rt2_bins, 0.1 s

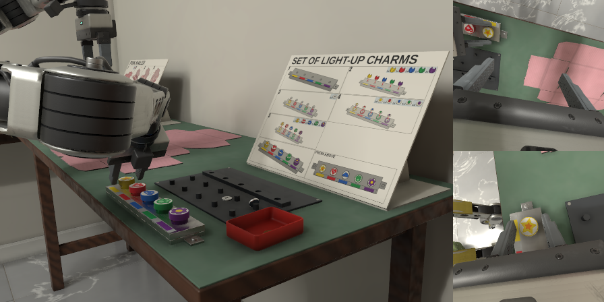R 400 -76 823, -1 64 -77, 100 0 -1, 44. L 403 61 1021, 0 0 -100, 0 100 0, 110. Base. Camera 123 -877 1051, 53 82 -22, 84 -55 -3

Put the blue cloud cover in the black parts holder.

0 128 121 135 128 128 128 153 128 128 128 128 128 128 0 128 128 128
